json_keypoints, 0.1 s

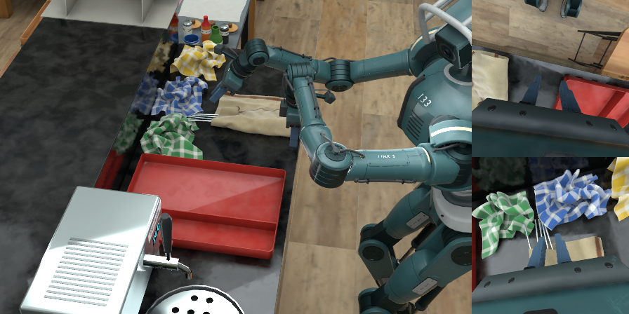R 693 -147 79, 58 0 -81, 0 -100 0, 19. L 439 46 112, 0 1 -100, 0 100 1, 37. Base. Camera 393 1518 1359, 10 -73 -67, -99 -15 1
{"right": {"points": [623.6, -147.0, 176.5, 693.2, -127.8, 78.7, 693.1, -167.2, 78.8]}, "left": {"points": [438.4, 45.3, 231.8, 438.7, 74.4, 112.0, 438.6, 17.5, 111.6]}, "base": [0.0, 0.0, 0.000]}

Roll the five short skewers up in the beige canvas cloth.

{"right": {"points": [615.8, -142.7, 176.5, 685.3, -123.6, 78.6, 685.3, -162.9, 78.8]}, "left": {"points": [438.6, 45.5, 231.7, 438.9, 74.7, 111.9, 438.8, 17.8, 111.5]}, "base": [7.0, -4.1, 0.000]}
